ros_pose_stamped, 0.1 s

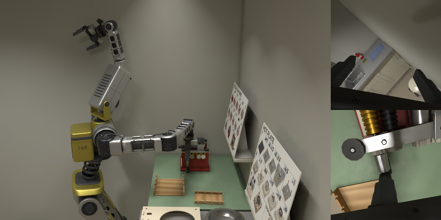R 513 -75 967, 0 -1 -100, 96 -29 0, 0. L -21 277 1624, -78 47 -42, 59 31 -75, 110. Base. Camera -59 -1789 1806, 24 93 -29, 97 -25 -1
right_pose: {position: {x: 0.5133, y: -0.0751, z: 0.9671}, orientation: {x: 0.804, y: 0.595, z: -0.003, w: 0.002}}
right_gripper: {position: 0.0000}
left_pose: {position: {x: -0.0214, y: 0.2767, z: 1.6244}, orientation: {x: -0.575, y: -0.615, z: 0.115, w: 0.527}}
left_gripper: {position: 0.1100}
base: {forward: 0.0000, left: 0.0000, turn_left: 0.000}

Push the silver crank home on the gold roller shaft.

right_pose: {position: {x: 0.5068, y: -0.0813, z: 0.9871}, orientation: {x: 0.804, y: 0.594, z: -0.004, w: 0.002}}
right_gripper: {position: 0.0150}
left_pose: {position: {x: -0.0215, y: 0.2765, z: 1.6244}, orientation: {x: -0.575, y: -0.615, z: 0.115, w: 0.527}}
